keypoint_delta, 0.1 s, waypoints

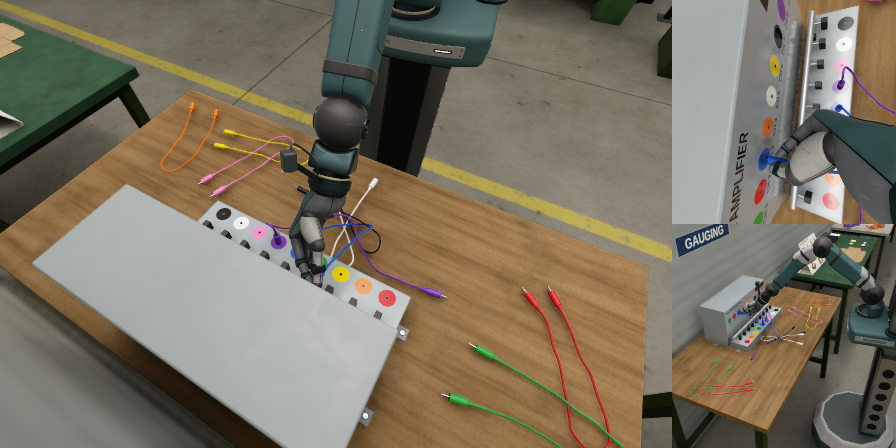R -40 462 202, 13 36 -93, -51 82 24, 0, tips 15 36 124, 16 57 125, 7 45 64. Camera 1447, -1 83 55, 100 1 0

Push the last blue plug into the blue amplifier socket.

R497499496499503501503496499t504516494i503483493m500500500
